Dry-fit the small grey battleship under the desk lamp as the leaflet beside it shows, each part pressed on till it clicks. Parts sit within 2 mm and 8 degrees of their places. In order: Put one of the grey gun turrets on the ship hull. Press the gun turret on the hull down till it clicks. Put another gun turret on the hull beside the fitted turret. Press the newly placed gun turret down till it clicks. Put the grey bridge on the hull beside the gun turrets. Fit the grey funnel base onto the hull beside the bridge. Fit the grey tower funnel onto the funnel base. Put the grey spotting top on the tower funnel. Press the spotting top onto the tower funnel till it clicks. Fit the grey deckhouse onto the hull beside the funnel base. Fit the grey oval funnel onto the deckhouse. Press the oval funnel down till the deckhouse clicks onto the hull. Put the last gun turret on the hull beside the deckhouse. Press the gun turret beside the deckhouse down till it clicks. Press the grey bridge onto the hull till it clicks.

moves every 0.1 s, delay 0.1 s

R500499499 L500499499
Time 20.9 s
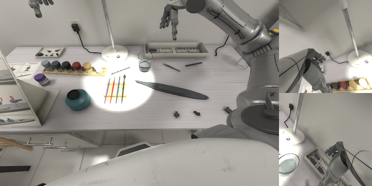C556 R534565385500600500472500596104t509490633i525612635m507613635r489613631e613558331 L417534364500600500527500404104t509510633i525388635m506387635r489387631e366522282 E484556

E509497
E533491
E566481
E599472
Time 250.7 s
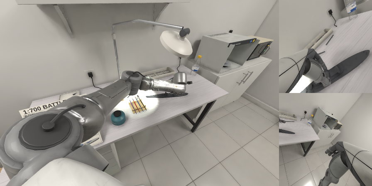C542 R639569299500600500557500582104t509490633i525612635m507613635r489613631e647563203 L565647419500600501513501401000t518460623i519438624m507453577r489456568e487579357 E534541

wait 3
L502500500
L505502501
L506504501
L506505501
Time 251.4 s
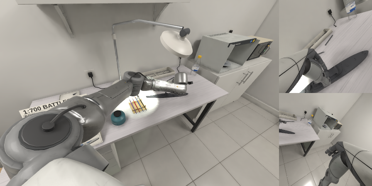C542 R639569299500600500557500582104t509490633i525612635m507613635r489613631e647563203 L567648420500600500513500401000t518460623i519438624m507453577r489456568e489579356 E534541

L503505500
L500504500
L498504499
L498503499
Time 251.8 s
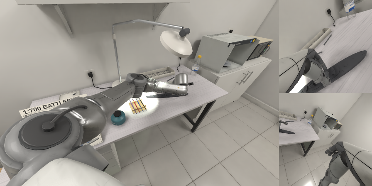C542 R639569299500600500557500582104t509490633i525612635m507613635r489613631e647563203 L569650420500600500513500401000t518460623i519438624m507453577r489456568e492580354 E534541

L498502500
L499501500
hold
hold
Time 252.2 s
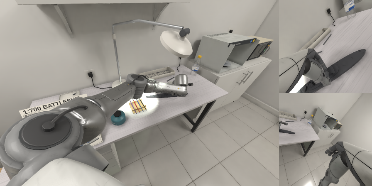C542 R639569299500600500557500582104t509490633i525612635m507613635r489613631e647563203 L569651420500600501513501401000t518460623i519438624m507453577r489456568e493581354 E534541

hold
L498500499499500500500
hold
hold
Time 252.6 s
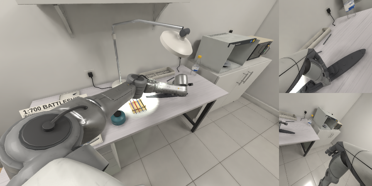C542 R639569299500600500557500582104t509490633i525612635m507613635r489613631e647563203 L569651420500600500513500401000t518460623i519438624m507453577r489456568e493581354 E534541

Lt500498500i501502499m500500499
Lt500499500i500501500
Lt500501500i500499500m500500501
Lm500500501
Lt500501500i500499500
Lt500501500i500499500
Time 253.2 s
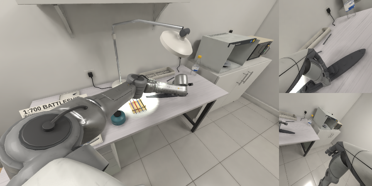C542 R639569299500600500557500582104t509490633i525612635m507613635r489613631e647563203 L569651420500600500513500401000t518461623i519437624m507453577r489456568e493581354 E534541

Lt499503500i499496500
Lt499505499i499494499m500500501r500500501
Li499496499m500500502r500501502
Li500499500m500500502r500501503
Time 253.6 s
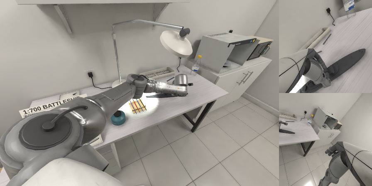C542 R639569299500600500557500582104t509490633i525612635m507613635r489613631e647563203 L569651420500600500513500401004t517464623i518434624m507453577r489456568e493581354 E534541

Li500501500m500500502
L499497499
L499494499t500499500m500499501
L498491499
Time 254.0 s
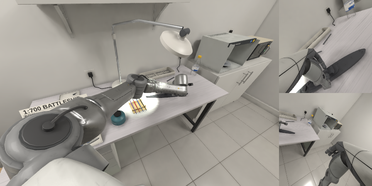C542 R639569299500600500557500582104t509490633i525612635m507613635r489613631e647563203 L569651420500600500513500401007t517466622i518432624m507454579r489457571e493581354 E534541

L498489499
L499490499
L499492499
L498495499
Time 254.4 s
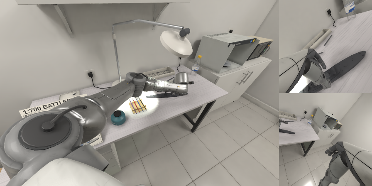C542 R639569299500600500557500582104t509490633i525612635m507613635r489613631e647563203 L569647420500600500512500401007t517465622i518432624m507453580r489457571e492579355 E534541

hold
hold
hold
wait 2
L499499500500498499500t500497500i500504500
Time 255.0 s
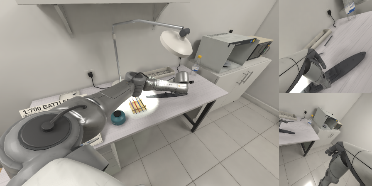C542 R639569299500600500557500582104t509490633i525612635m507613635r489613631e647563203 L569646420500600500513500401007t517465622i518432624m507453580r489457571e491579355 E534541

L499499500500497499500t501496500i501505500
L499499500500498500500t501496500i501505500
Lt501496500i501506500
L498500499t500496500i500505500
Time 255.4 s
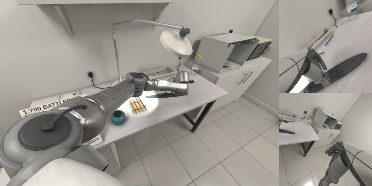C542 R639569299500600500557500582104t509490633i525612635m507613635r489613631e647563203 L569646420500600500515500401000t518461622i519437624m507453580r489457571e493579355 E534541

L498502499t500496500i500505499
L498503499t501496500i501505499
L499503499t501496500
L499503499t500499499i500502499
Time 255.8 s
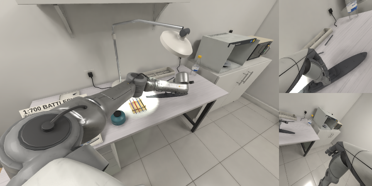C542 R639569299500600500557500582104t509490633i525612635m507613635r489613631e647563203 L569648420500600500515500401000t518457622i520443624m507453580r489457571e493580354 E534541

L499502499t500498499i500502499m500500498r500499498
L498502499m500500497
Lm500500497r500499497
hold
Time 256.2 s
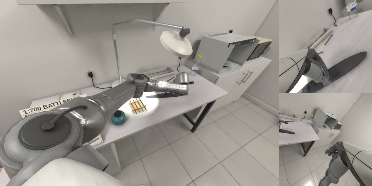C542 R639569299500600500557500582104t509490633i525612635m507613635r489613631e647563203 L569648420500600500515500401000t518458622i520442624m507453578r489456569e493580354 E534541

hold
L498498500
L498495500
L498493500
L498490499t500499500i500500499r500501501
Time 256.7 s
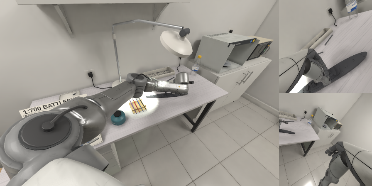C542 R639569299500600500557500582104t509490633i525612635m507613635r489613631e647563203 L569648420500600500515500401000t518457622i520443624m507453577r489456568e493580354 E534541

L496483498t500501500i500499500m500500502r500501502
L491476497500499500500t499503500i499497500r500501503e492486508
L479470494500498500500t499506500i499494500m500500502
L466466490500498500500t499508500i499492500m500500502
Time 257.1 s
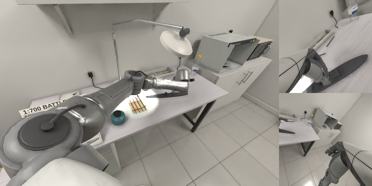C542 R639570299500600500557500582104t509490633i525612635m507613635r489613631e647563203 L566640419500600500516500401000t518459622i519441624m507453578r489457570e485574359 E534541

L452468489500498500500t499505500r500500501
L442472490499497500500e443485514
L438479492499496500500e441485509
L437483494499496500500
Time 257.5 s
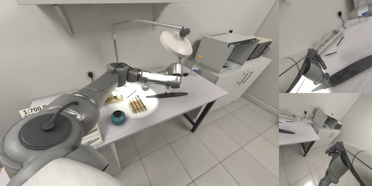C542 R639569299500600500557500582104t509490633i525612635m507613635r489613631e647563203 L549628415501600501520501402005t517465622i519434624m507453580r489457571e467569364 E534541

L435487497498495501500
L434489500498495501500
L434492503499495501500e447486493
L434494505499495501500
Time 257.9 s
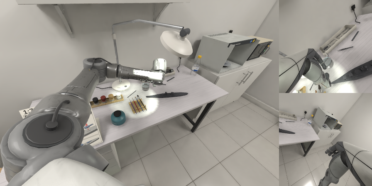C542 R639569299500600500557500582104t509490633i525612635m507613635r489613631e648563203 L522622414501600501526500403005t517465622i519434624m507453580r489457571e441564365 E534541

L435494507499495500500
L435496508499495500500
L435497509500494501500e460484484
L436498510500494501500
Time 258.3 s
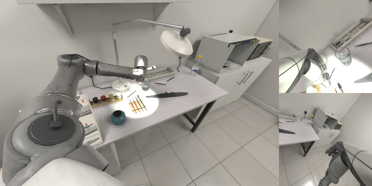C542 R639569299500600500557500582104t509490633i525612635m507613635r489613631e648562203 L491620418501600500534500406005t517465622i519434624m507453580r489457571e414556357 E534541

L437499511500494500500
L436501511500494500500
L436500512500494500500
L437501511500494500500
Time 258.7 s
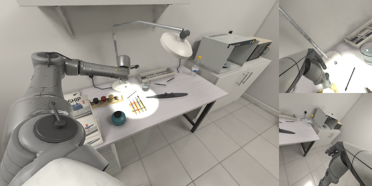C542 R639571299500600500557500582104t509490633i525612635m507613635r489613631e648564203 L467622423501600500541500409005t517465622i519434624m507453580r489457571e403552350 E534541

L437502510500493500500
L436503510500493501500
L437504508500493501500
L437505506501493500500
